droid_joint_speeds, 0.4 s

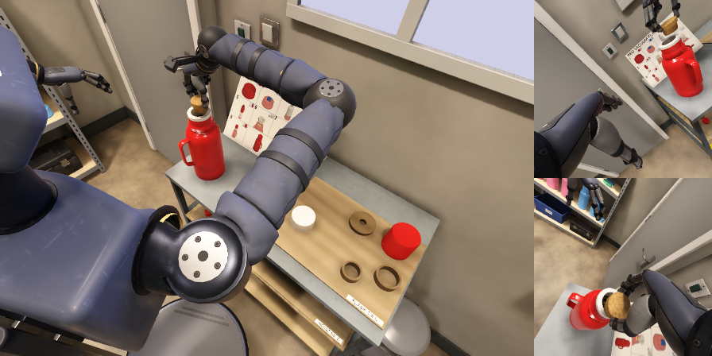R joints 105 25 -96 91 94 -55 16, 570 15 335, 0 0 -100, 62 78 0, 46, tips 15 14 124, 24 74 125, 7 75 125, -10 42 56, -22 42 51. L joints 22 59 3 106 83 -73 -18, 530 362 291, 21 -15 -97, -79 55 -26, 96, tips 15 12 123, 21 -106 124, 4 -106 125, -13 -107 122, -28 -104 102. Torso joints 792. Camera -62 -322 817, 62 12 -78, 23 -97 3

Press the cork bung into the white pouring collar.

[-0.03, -0.13, -0.04, -0.15, 0.00, 0.05, -0.02, 0.67, 0.000, 0.000, 0.000, 0.000, 0.000, 0.000, 0.000, 0.000, 0.000, 0.000, 0.000, 0.000, 0.000, 0.000, 0.000, 0.00, 0.00, 0.00, 0.00, 0.00, 0.00, 0.00, 0.00, 0.000, 0.000, 0.000, 0.000, 0.000, 0.000, 0.000, 0.000, 0.000, 0.000, 0.000, 0.000, 0.000, 0.000, 0.000, 0.000]
